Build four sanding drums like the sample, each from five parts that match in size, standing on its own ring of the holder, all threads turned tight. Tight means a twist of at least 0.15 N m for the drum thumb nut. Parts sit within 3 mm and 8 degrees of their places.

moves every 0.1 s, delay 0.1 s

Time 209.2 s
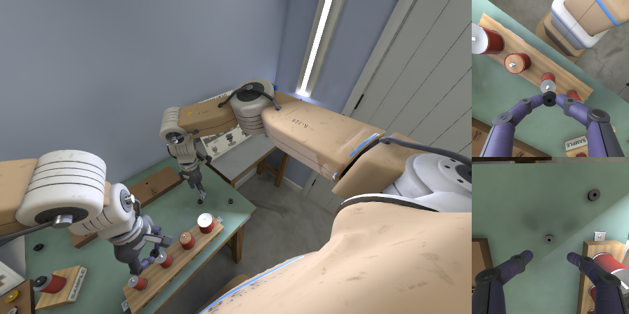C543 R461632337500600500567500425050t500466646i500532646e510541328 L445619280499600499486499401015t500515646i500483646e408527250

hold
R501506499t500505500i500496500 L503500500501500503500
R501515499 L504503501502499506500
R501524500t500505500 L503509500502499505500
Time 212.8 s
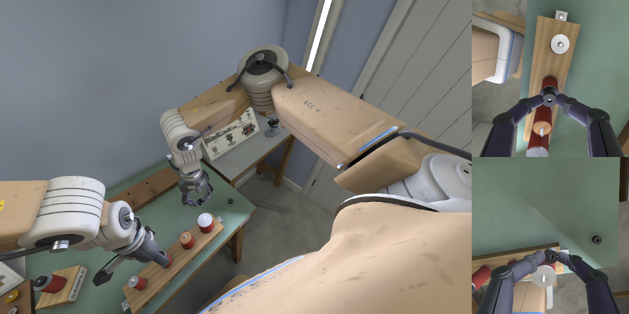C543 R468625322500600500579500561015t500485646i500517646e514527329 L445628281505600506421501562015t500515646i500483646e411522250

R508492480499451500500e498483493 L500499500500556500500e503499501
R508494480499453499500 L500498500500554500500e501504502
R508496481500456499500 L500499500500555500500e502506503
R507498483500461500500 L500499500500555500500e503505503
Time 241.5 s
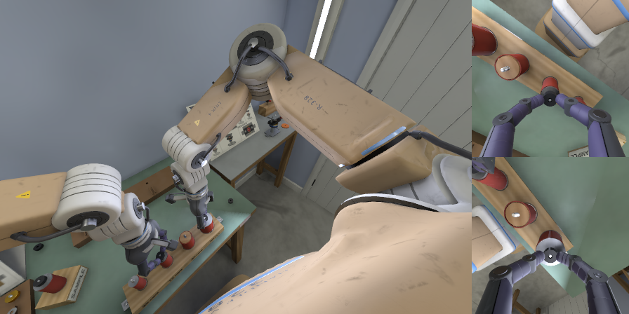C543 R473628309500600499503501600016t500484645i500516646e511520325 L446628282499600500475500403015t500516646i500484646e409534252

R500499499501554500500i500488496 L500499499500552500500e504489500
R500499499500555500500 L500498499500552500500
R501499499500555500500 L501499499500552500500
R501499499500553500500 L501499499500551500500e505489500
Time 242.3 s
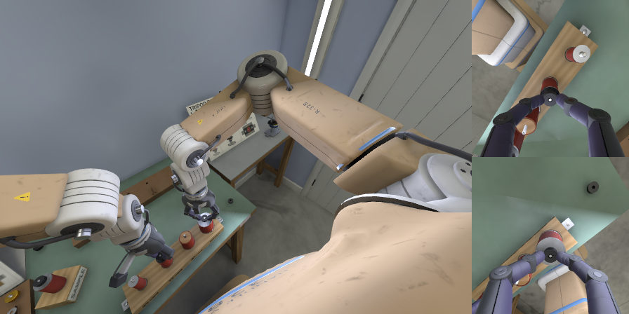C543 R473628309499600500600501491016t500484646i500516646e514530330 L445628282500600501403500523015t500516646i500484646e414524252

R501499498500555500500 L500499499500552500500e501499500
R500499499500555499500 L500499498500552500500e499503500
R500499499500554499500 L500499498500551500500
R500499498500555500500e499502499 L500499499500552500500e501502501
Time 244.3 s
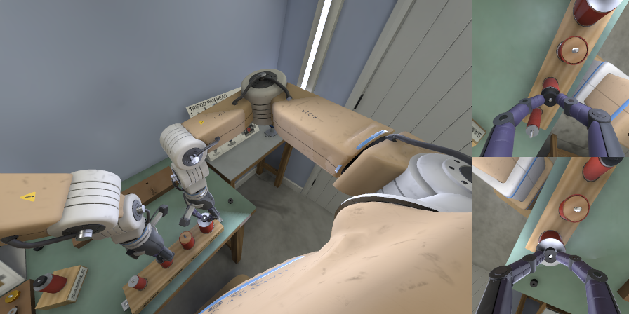C543 R473628309500600500405500531016t500484646i500516646e515537332 L445629282500600499595500470015t500516646i500484646e416522252

R500499498500477500500t500499500i500501500e497493497 L500499499500477500500t500501500i500499500
R500499499500457500500t500497500i500503500 L500499498500457500500t500503500i500497500
R500499499500448500500t500496500i500504500 L500499498500448500500t500504500i500496500
R501499499500446500500 L501499498500446500500
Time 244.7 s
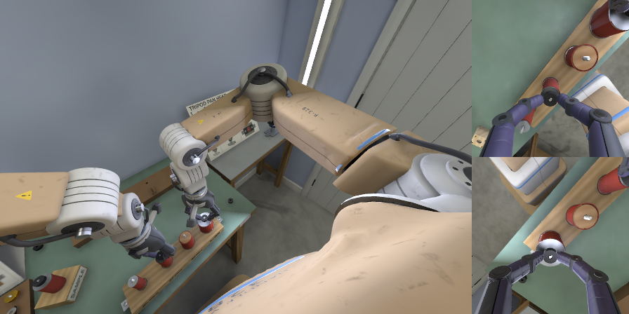C543 R473628309500600500400500498019t500482646i500518646e514534331 L445628282500600499600500504019t500518646i500482646e414524252

R501498498500446500500e496490496 L500499499500446501500
R500498498500446500500 L500499499500446501500t500501500
R500499499500446500500t500499500i500501500 L501499499501446501500t500501500
R501499499500447500500e497489495 L501499498501446500500i500499500
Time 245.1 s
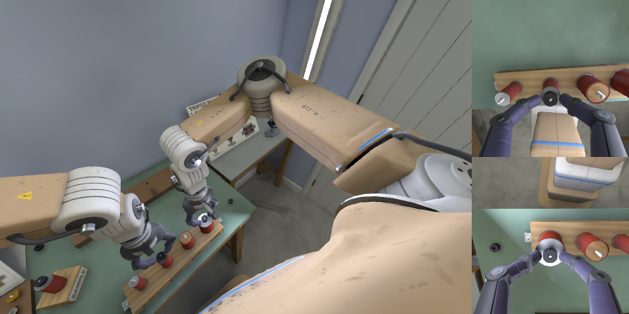C543 R473629309500600500434500425025t500479646i500521646e513531329 L445629282500600499565500576025t500521646i500479646e411530252

R501498499500446500500 L501498499500445500500
R500498499500446500500 L500498499500446500500
R500498499500445500500 L500499498500445500500e500503500
R500498499500446500500 L500499498500446500500
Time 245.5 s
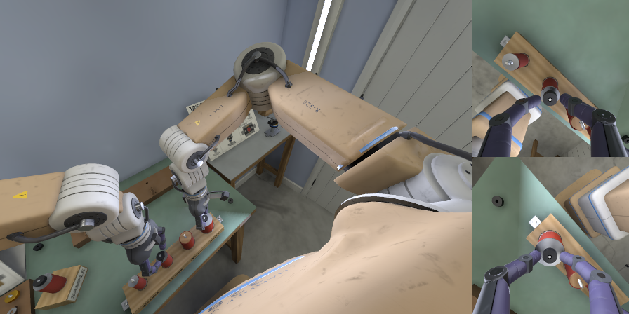C543 R473628309501600500509500400027t500478646i500521646e512526327 L446628282501600500488500599027t500522646i500479646e408535251

R501498499500445500500 L501499499500445500500e500501500
R501499498500446500500e496490494 L501499499500446500500e501500500
R501499499500447501500 L501498499500447500500e502499501
R500498499500447501500e500498499 L500498499500446500500e500500501
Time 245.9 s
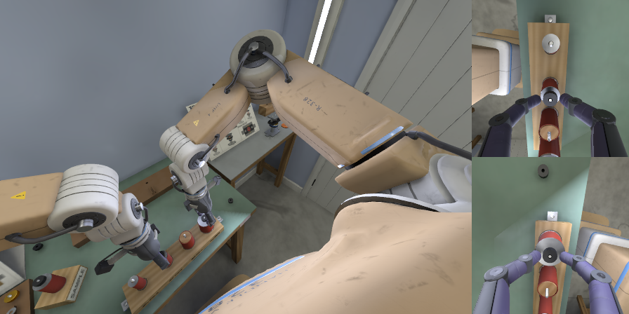C543 R473628309500600500580500439027t500478646i500521646e510521325 L446628282501600500419500559027t500522646i500478646e408534251

R500499499500445500500 L500499498500445500500e501500500
R501499499500446500500e500502501 L500499498500446500500e501500499
R501498499500446500500 L500498499500445500500
R501499499500445500500e501503502 L500499499500445500500e500501500
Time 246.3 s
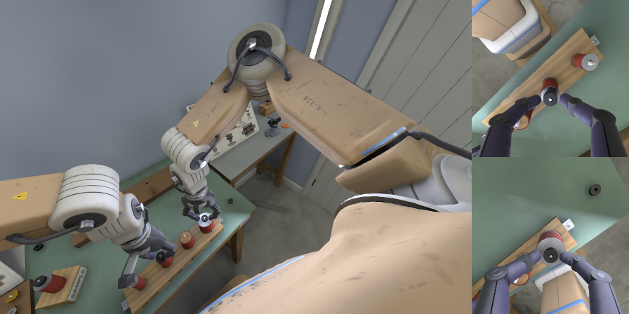C543 R473628309500600500599500516027t500478646i500521646e510520324 L446628281500600500402500482027t500522646i500478646e409534251

R500498499500445500500 L501499499500445500500e500498500
R500498499500447500500e501501501 L501499499500446500500e500499501
R501498499500446500500 L500498499500446500500
R501499499500447500500e500502501 L500499499500450500500e499504501
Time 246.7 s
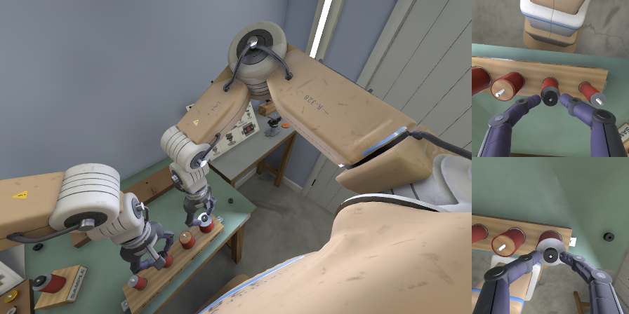C543 R473628309500600500555500584027t500478646i500521646e510520324 L446628281500600500448500415027t500522646i500478646e409534251

R500499499500445500500 L501499498501468500500
R500499499500449500500 L501499499501488500500
R501499499500468500500 L500499499500498500500
hold
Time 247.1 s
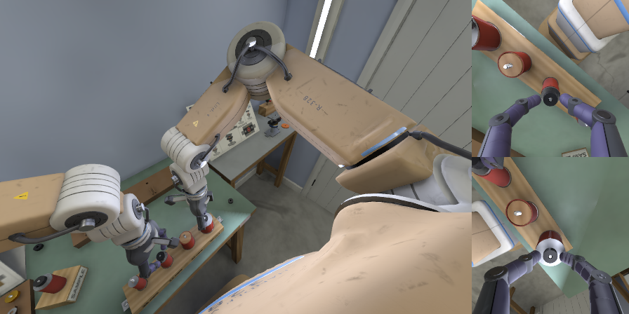C543 R473628309500600500479500598027t500478646i500521646e510519323 L446628282500600500494500400027t500522646i500478646e408536251

hold
R500498499
Rt500504500i500495500 Lt500495500i500505500
hold
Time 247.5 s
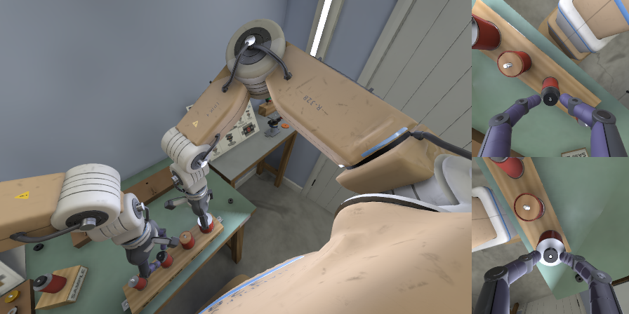C543 R473628309500600499469501595027t500478646i500521646e510519323 L445628282500600500494500400027t500522646i500478646e408536251

Rt500504500 Lt500495500
Rt500504500i500499500 Lt500495500i500505500
Rt500499500i500499499 Lt500499500i500502500
Rt500505498i500490496 Lt500495498i500508497
Rt500510496i500481493 Lt500489495i500516493
Rt500515494i500477490 Lt500484493i500522490
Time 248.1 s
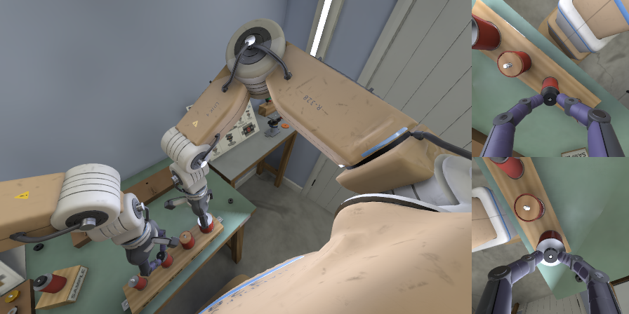C543 R473628309500600500470500595019t500482646i500518646e510519323 L445628282500600500494500400017t500517646i500483647e408536251

R501499499500503500500i500479491 L501498498500503500500
R501499498500522500500 L501498498500521500500i500522491
R501499499500543500500t500511495i500483493 L501499499500540500500e504490501
R501499499500553500500t500513495i500480492 L501499500500549500500
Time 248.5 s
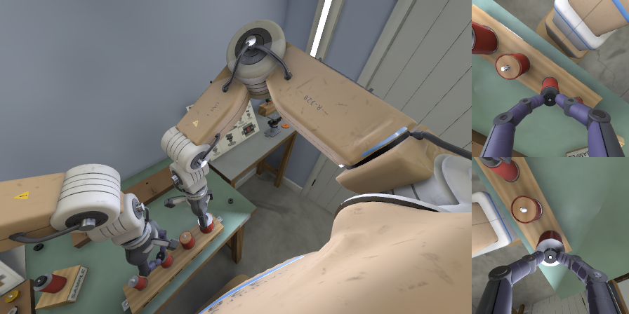C543 R473628309500600499483501599015t500484645i500516646e510519324 L446628281500600500480500402014t500515646i500484646e409535251

R501500499501554500500i500479491 L501498499500549500500
R501500498501555500500 L501498499500551500500
R501499498500555500500 L501498499500551500500
R501499498500555500500 L501498499500550500500e505488500
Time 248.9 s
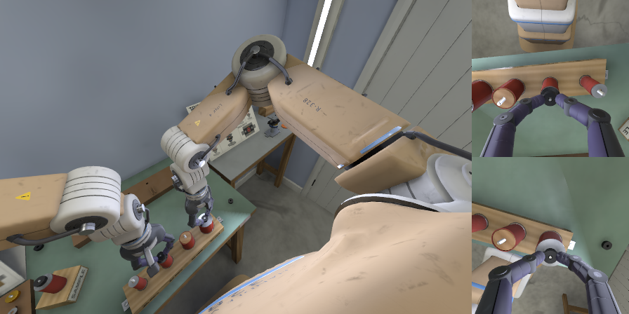C543 R473628309500600500560500580015t500484645i500516646e512524327 L446629282500600500419500441014t500516646i500485646e411531252

R501500498500553500500 L501498499500549500500
R501500498500555500500 L501498498500551500500
R501500498500555500500 L501499498500551500500e508490501
R500500498500553500500 L500498499500549500500
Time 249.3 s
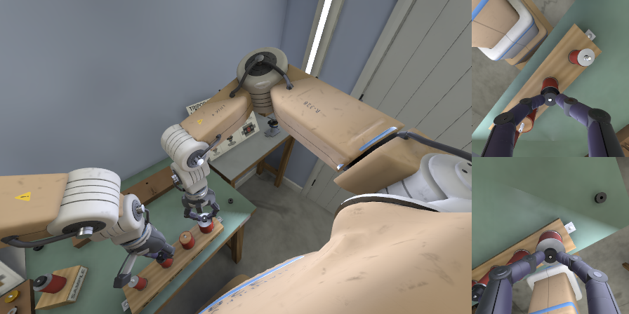C543 R473628309499600500598501520015t500484645i500516646e514529329 L446628281500600500400500504014t500516646i500485646e413526252

R500500498500554500500 L500498499500550500500e502497500
R500500498500555499500 L500499499500551500500
R500500498500555499500 L500498498500551500500e499501500
R500500498500554500500e500506501 L500498498500550500500
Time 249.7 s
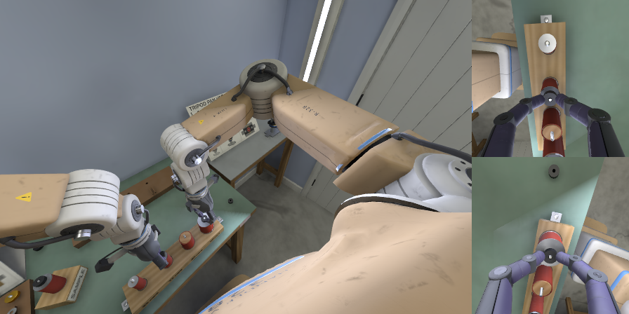C543 R473628309500600500582500443015t500484645i500516646e514533331 L445628281500600500430500571014t500516646i500485646e415523252

R500500498500553500500e498499499 L501499499500549500500e500501500
R500500498500554500500 L501498498500550500500
R500499498500555500500e498499499 L500498498500547500500e499504500
R500500498500555500500 L500499498500530500500
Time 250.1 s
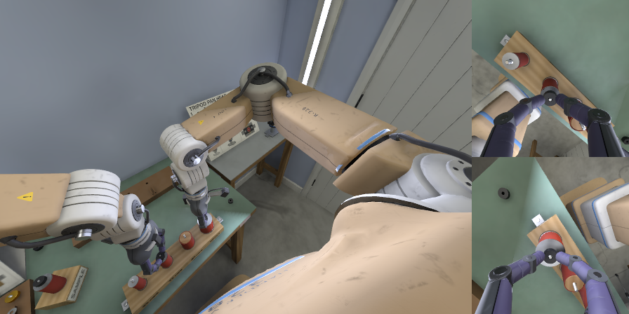C543 R473628309500600500504500400015t500484645i500516646e515534331 L446628282500600500507500600014t500516646i500485646e415523252

R500500499500554500500e498502498
R500500499500554500500e499498499 L500498498500502500500
R500500499500554500500
R500500499500555500500e499503499
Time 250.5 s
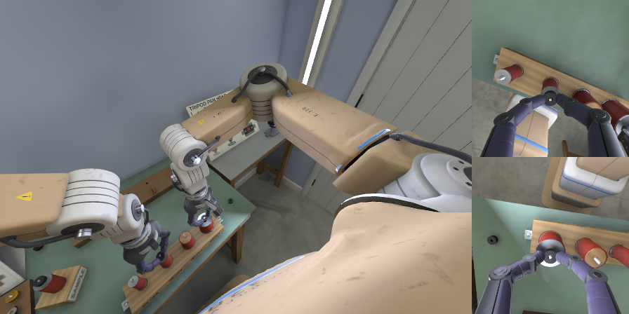C543 R473628309500600500430500429015t500484645i500516646e514534331 L445628281500600500533500594014t500516646i500485646e414523252

R500500499500554500500e498500498
R500499499500554500500
R500500500500551500500e500505500
R501500500500532500500
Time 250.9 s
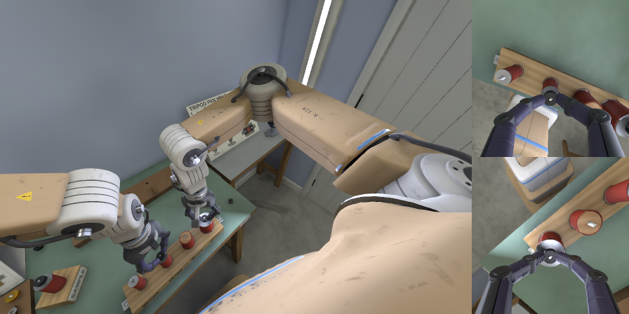C543 R473628309500600499400500504015t500484645i500515646e515535331 L446628281500600500533500594014t500516646i500485646e415523252

hold
Rt500512495i500483493
Rt500507497i500490497
Rt500504499i500495499 Lt500489495i500516493
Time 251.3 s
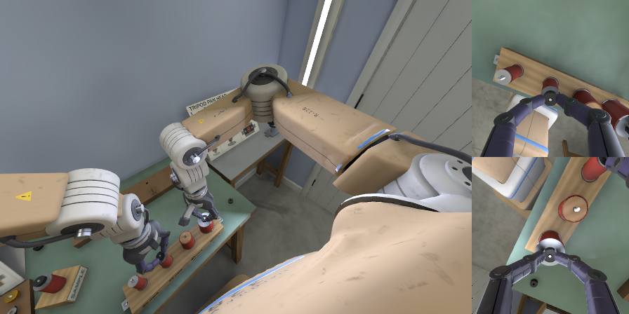C543 R473628309500600499405500532013t500485645i500514645e515535331 L446628281500600499533500594014t500516646i500485646e415523252

Rt500501500i500498500 Lt500496499i500506498
R501501498500496500500t500499500i500500499 Lt500501500i500499500
R501501498500478500500t500497500i500502500 L501499499t500503500i500497500
R501500499500460500500i500502499 L501498499t500504500i500495500
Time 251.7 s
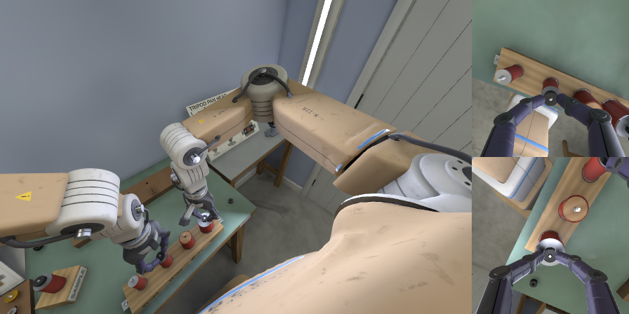C543 R473628309500600499405500531016t500483646i500515646e515535331 L446628281500600499533500594016t500517646i500485646e415523252

R501500499500451500500e496491496 L500495499
R501499498500449500500 L500493499501500500500t500502500
R500498498500451500500 L500495499t500501500i500498500
R500498499500451500500 L500497499
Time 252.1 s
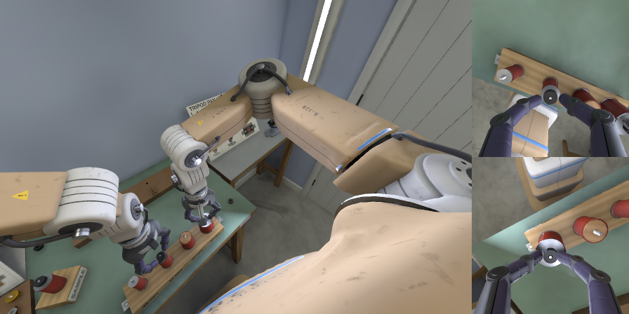C543 R473629309500600499407500463021t500481645i500518645e514532330 L446627281500600500533500594025t500521646i500480646e414522252

R500499499500450500500e496490495 Lt500501500
R501499499500450500500
R501498499500450500500
R500498499500451500500t500499500i500502501
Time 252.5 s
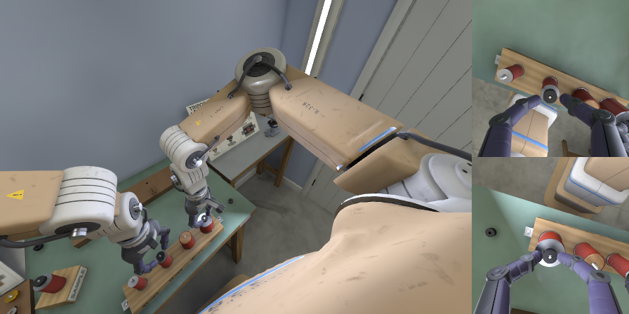C543 R473628309501600499457500410021t500480646i500518645e513527328 L446626281500600500533500594026t500522646i500479646e414522251

R500498499500450500500e495491494
R500498499500451500500t500499500i500502501
R501499499500450500500t500499500i500502501
R501499499500451501500e497490494
